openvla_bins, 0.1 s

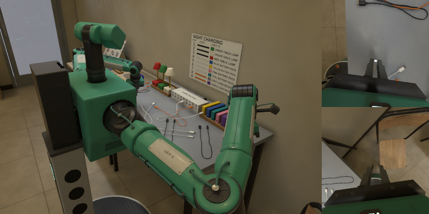R 320 143 845, 25 87 43, -2 45 -89, 25. L -179 -85 1580, -11 76 65, 92 -17 36, 12. Base. Camera 723, 1 -89 -45

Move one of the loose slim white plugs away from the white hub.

128 128 128 128 128 128 58 118 139 125 128 113 121 0 128 128 128
